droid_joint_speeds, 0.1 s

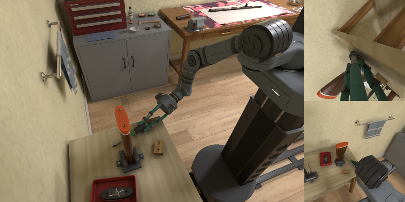R joints -10 85 121 52 54 88 -109, 551 -141 28, 88 37 -29, -27 -11 -96, 37. Torso joints 923. Base. Camera 656 417 777, -19 -68 -71, -96 27 0

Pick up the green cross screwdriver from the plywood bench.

[-0.01, 0.08, -0.05, 0.06, -0.04, -0.03, -0.02, 0.62, 0.000, 0.000, 0.000, 0.00]
